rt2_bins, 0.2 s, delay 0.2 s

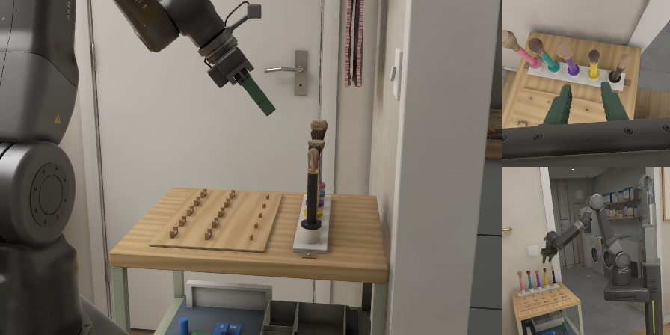R 572 140 244, 52 -34 -79, -55 -84 0, 38. Base. Camera -149 -686 416, 62 74 -25, 77 -64 0

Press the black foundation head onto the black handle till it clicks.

1 128 128 128 128 128 128 167 128 128 128
